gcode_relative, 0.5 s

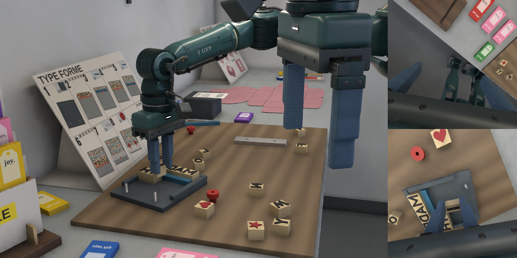R 565 -145 90, 0 0 -100, 59 81 0, 27. L 353 269 288, 0 0 -100, 18 -98 0, 110. Base. Camera 454 699 430, 5 -95 -30, -100 -4 -3

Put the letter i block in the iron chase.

T1 G91 G1 X5.8 Y-41.9 Z-10.4 A0.2 B0.0 C2.8 S17.8
